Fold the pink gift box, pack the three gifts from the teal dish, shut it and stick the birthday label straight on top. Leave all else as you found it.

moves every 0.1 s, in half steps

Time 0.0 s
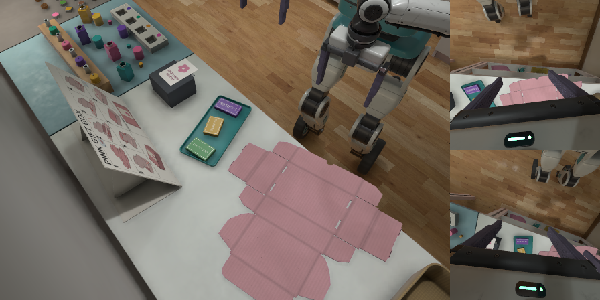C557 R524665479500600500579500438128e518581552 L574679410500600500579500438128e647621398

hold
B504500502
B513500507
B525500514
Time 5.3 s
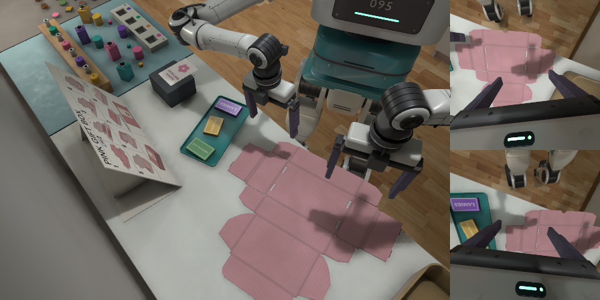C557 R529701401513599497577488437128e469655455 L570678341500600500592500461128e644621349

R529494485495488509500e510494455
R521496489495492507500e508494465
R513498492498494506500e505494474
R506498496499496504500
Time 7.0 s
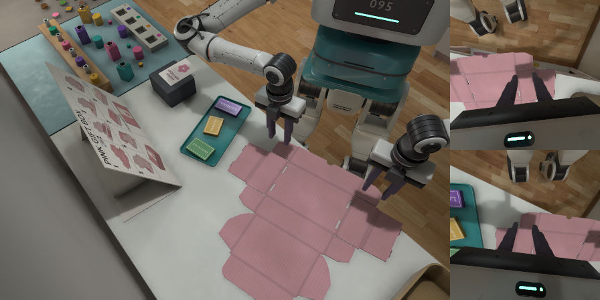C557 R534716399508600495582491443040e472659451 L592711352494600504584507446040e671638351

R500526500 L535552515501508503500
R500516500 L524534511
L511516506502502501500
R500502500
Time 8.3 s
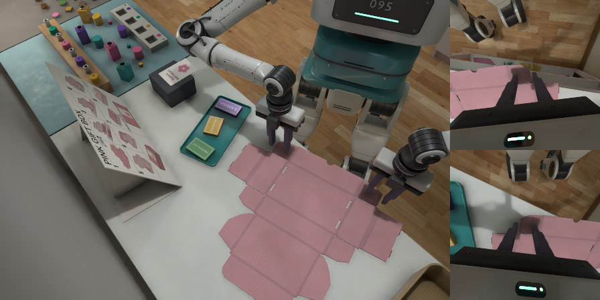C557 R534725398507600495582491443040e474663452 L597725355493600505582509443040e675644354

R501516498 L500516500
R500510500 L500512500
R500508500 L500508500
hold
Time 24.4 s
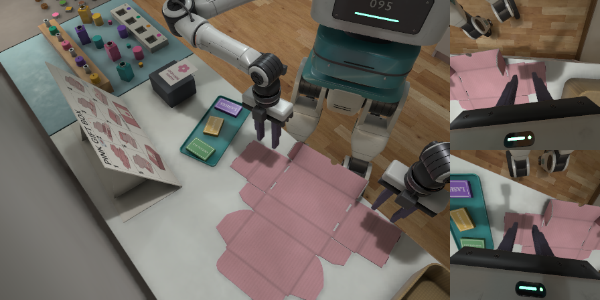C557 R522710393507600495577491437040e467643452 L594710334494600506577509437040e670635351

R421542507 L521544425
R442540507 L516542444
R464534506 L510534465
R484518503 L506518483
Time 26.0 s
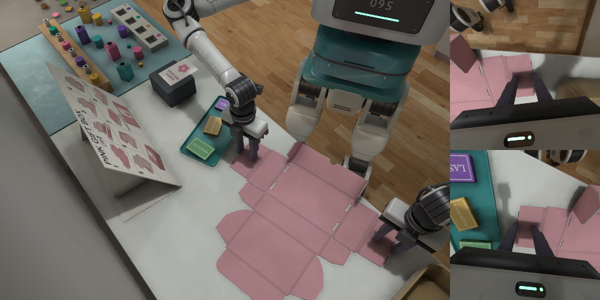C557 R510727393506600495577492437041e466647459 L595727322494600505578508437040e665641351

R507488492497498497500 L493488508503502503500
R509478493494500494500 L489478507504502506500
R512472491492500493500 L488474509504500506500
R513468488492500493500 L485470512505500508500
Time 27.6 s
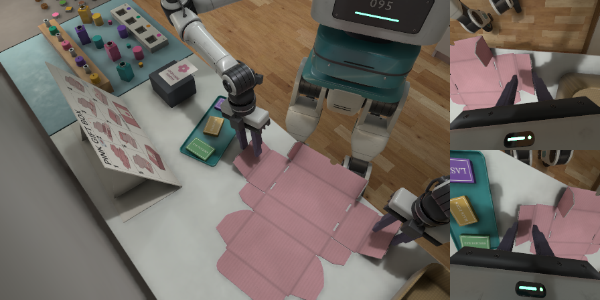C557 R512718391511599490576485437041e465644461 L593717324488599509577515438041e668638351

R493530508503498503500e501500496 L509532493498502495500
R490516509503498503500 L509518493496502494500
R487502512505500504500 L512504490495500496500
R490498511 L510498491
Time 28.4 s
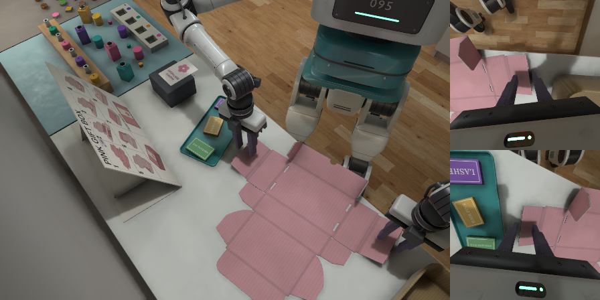C557 R508721394507600494577491437040e465644461 L597721321493600506577509437040e667639351

R500500500500500500500
R499500497 L498500499
R496492482 L483492494
R492484463 L464484487
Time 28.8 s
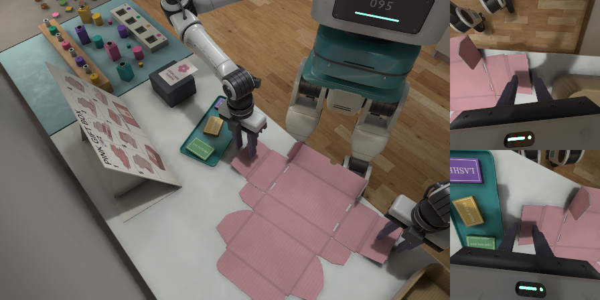C557 R508720392507600494577491437040e465644460 L595720321493600506577509437040e666639350

R488480440 L444480480
R488480421 L425480477
R498494412 L412494483
R504510412 L412510490
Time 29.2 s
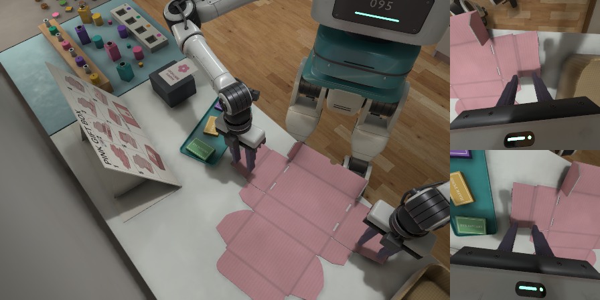C557 R507717376507600495577491437040e469644447 L580717316493600506577509437040e649638349

R507514428 L429516496498500499500
R505512451 L450514497
R503508475 L475508497
R501502492
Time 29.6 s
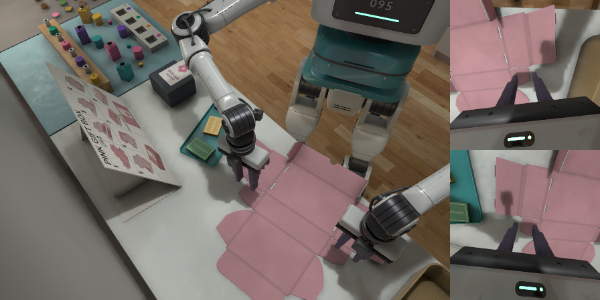C557 R508720365507600495577491437040e474646437 L568719315493600506577509437040e635640351

L500500500
R500500500
R499502497
R500502483500492500500 L506500500500492500500
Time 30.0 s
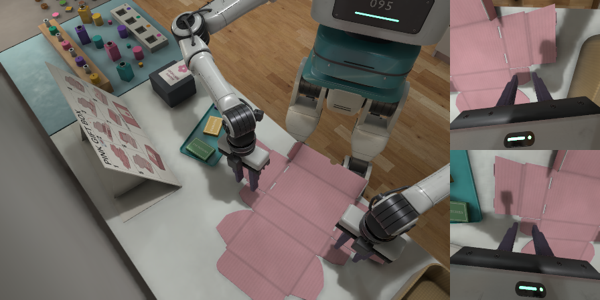C557 R508720364507600494577491437040e474646437 L568719315493600505577509437040e636640351

R498500463500484500500 L513500500500484500500
R498498446500478500500 L519500500500478500500
R498498435500474500500 L523500502500474500500
R497500431500472500500 L523500502500472500500
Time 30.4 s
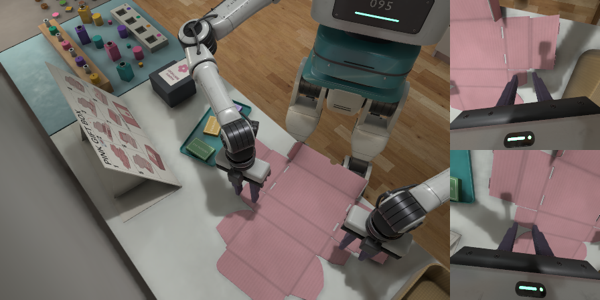C557 R508719353508600496586491450040e480646427 L572719316493600504586508450040e641640350

R497500431497472501500 L523500502502472501500
R496500428497472501500 L523500502502472501500
R495500430499472502500 L523500502500472500500
R497500437499474502500 L521500501500474500500
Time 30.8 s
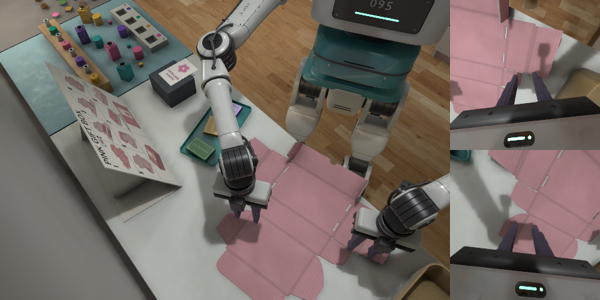C557 R507720338509600498595491470040e493645413 L577719316492600502595509470040e648640349

R496500445497478501500 L519500500500478500500
R497500456497482501500 L517500500500478500500
R499500474497490501500e545486470 L519500500500476500500
R500500489499496502500e515486493 L520500503500478500500
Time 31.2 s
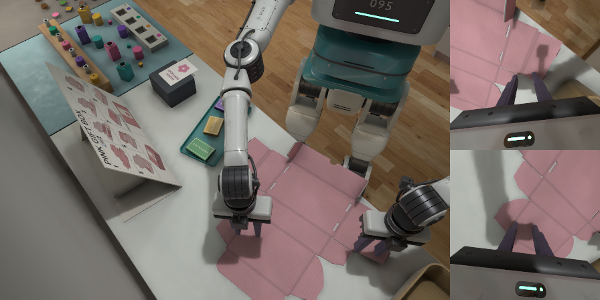C557 R508720329509600499598491483040e508642404 L581719316491600501599509488040e653639349

R496500499e500494500 L512500502500486500500e511494500
hold
hold
hold
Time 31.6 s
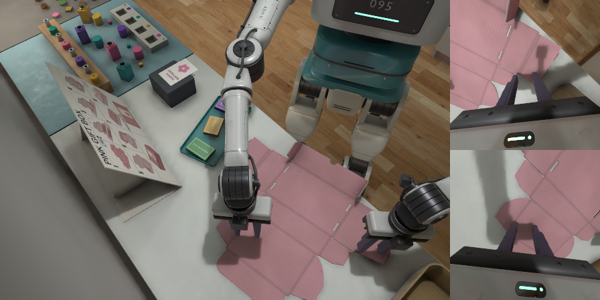C557 R507719329509600499598491484040e508641404 L583719316491600500599509494040e655639349

R501500515500508500500 L494500500500508500500
R500500534500516500500 L485500499500518500500
R499502555500522500500 L477500500501528498500
R503500567500528500500 L473500499501534498500
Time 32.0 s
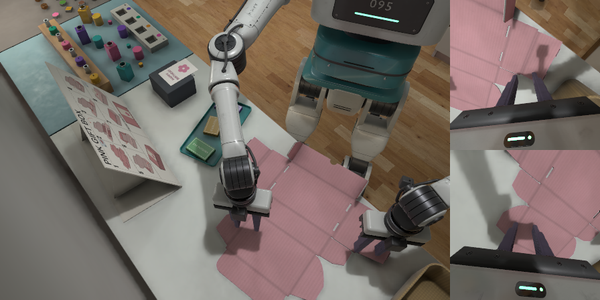C557 R507720335508600497596492473040e495641411 L580719316492600501598508482040e651639349

R504500576501532498500 L468500499502538501500
R504500582501534498500 L467502499502540501500
R504502582501534498500 L467502497500542500500
R505502580501532498500 L469500497499540502500
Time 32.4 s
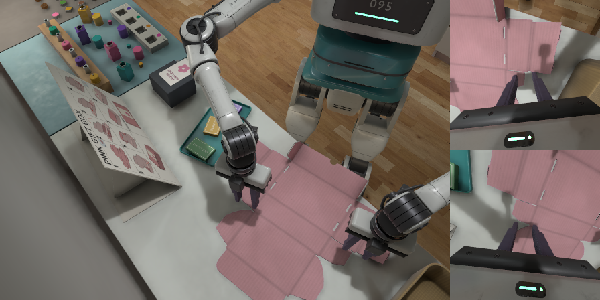C557 R508720353507600495586491450040e479641427 L573720316493600505588509453040e641640350

R503500567503528499500 L475500499499532502500
R504500548503520499500 L482500498498524499500
R501500526501510498500 L490500498498514499500
L496500499
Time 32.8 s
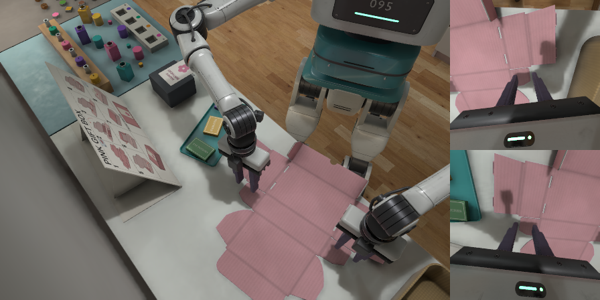C557 R508720364507600494577491437040e473641436 L568720315494600506577509437040e636640351

R500500500
hold
L500502500
R503514499 L497514501
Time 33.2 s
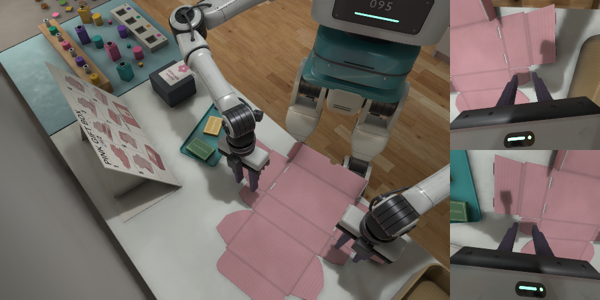C557 R508720364507600494577491437040e473641436 L568720315493600506577509437040e636640351

R503530497 L497530503
R504534495 L497534503
R503528497 L497528503
R504518495 L496518505
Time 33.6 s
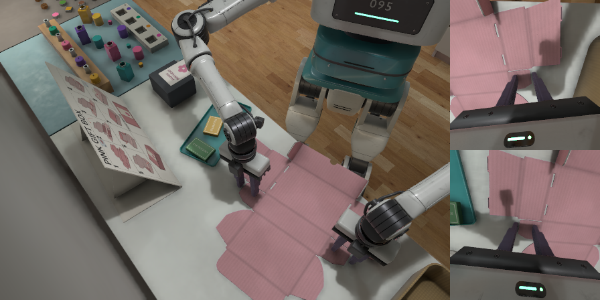C557 R509726363507600494577491437040e474644435 L568726316493600506577509437040e634643352

R506510494 L494508504
R508504495 L492504505
R512502491 L488502509
R509496493 L488496509503502503500
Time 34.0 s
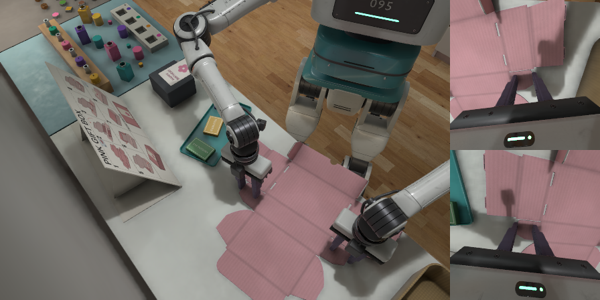C557 R510727362506600495577492437041e476644433 L567727317494600505578508437040e633644352

R508488495496500494500 L491486507505502504500
R511476493494500494500 L488476509506500506500
R512468491492500493500 L485468512507500509500
R516464486493500491500 L484466515507502509500
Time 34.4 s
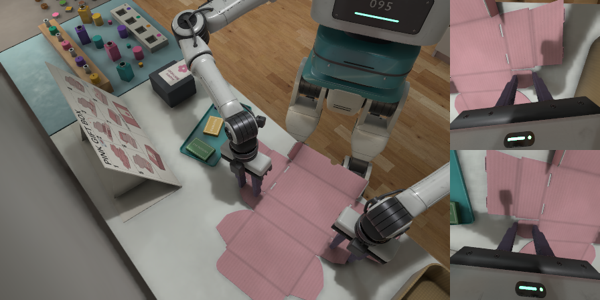C557 R510723362508599493577489437041e474643435 L566723317491599508577511438041e634642351

R521464482493500491500 L481468518507502509500
R524468481491500490500 L475470521509500510500
R527472478491498488500 L472474524509500510500
R530478477491498488500 L470480525509502510500
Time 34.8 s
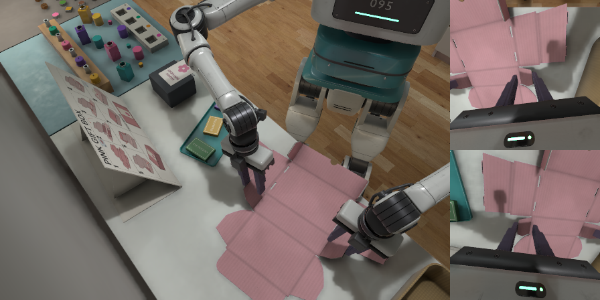C557 R513715360514598489576482438041e474641435 L563715319487598511577518438041e636640351

R530484475491500490500 L469486527509502510500
R533490474491500490500 L466492528509502512500
R528488476491500490500 L469490527509500512500
R527490478493500491500 L472492526509500510500
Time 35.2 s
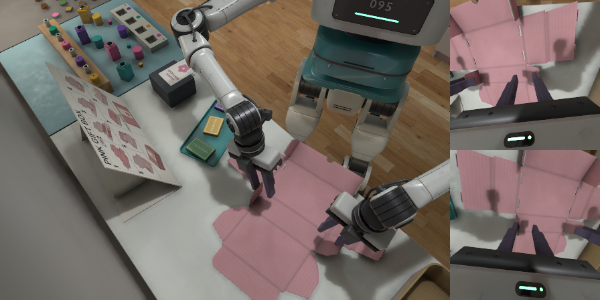C557 R520712354520596483575474439040e474641434 L557712325480597517575526439040e635640351

R527496478493500491500 L473496522508500507500
R526504475493500491500 L473504522508500507500
R525508477494500494500 L475508523505500508500
R525514479494500494500 L478514520505500508500
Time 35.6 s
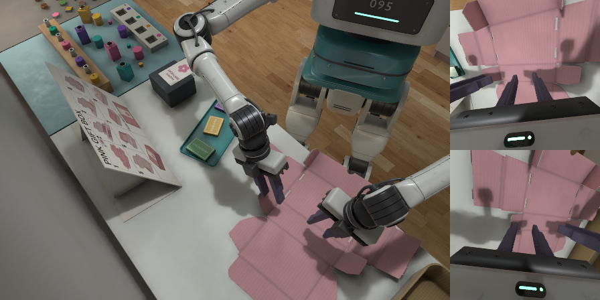C557 R526713349526594479573466440040e476643432 L551713330474594522573534441040e633642352

R521520482494500494500 L479520518505500508500
R516526486494500494500 L482524515506500506500
R513528488494500494500 L485528512506500506500
R509530493496500494500 L491530507504500506500
